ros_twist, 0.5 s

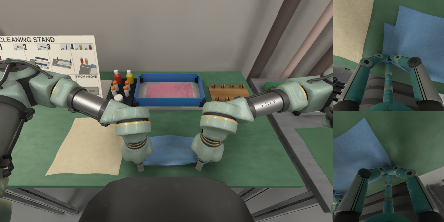R 327 -123 22, 0 0 -100, -87 -49 0, 0, tips 0 -9 145, 3 2 142, -9 5 145. L 332 96 17, 4 8 -100, 74 -67 -2, 9, tips 0 14 147, 9 -5 147, -11 -7 147. Base. Head 0 48. Camera 105 -1 532, 67 0 -75, 0 -100 0

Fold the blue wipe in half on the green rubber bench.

right_twist: {linear: {x: 0.000, y: 0.000, z: 0.000}, angular: {x: 0.00, y: 0.00, z: 0.00}}
right_gripper: {position: 0.000}
right_thumb: {thumb_x: 0.000, thumb_y: 0.000, thumb_z: 0.000}
right_index: {index_x: 0.000, index_y: 0.000, index_z: 0.000}
right_middle: {middle_x: 0.000, middle_y: 0.000, middle_z: 0.000}
left_twist: {linear: {x: -0.003, y: -0.002, z: 0.000}, angular: {x: 0.00, y: 0.00, z: 0.00}}
left_gripper: {position: 0.000}
left_thumb: {thumb_x: 0.000, thumb_y: -0.010, thumb_z: -0.006}
left_index: {index_x: -0.019, index_y: 0.010, index_z: -0.010}
left_middle: {middle_x: 0.018, middle_y: 0.011, middle_z: -0.010}
cmd_vel: {linear: {x: 0.000, y: 0.000}, angular: {z: 0.000}}
head: {pan: 0.00, tilt: 0.00}
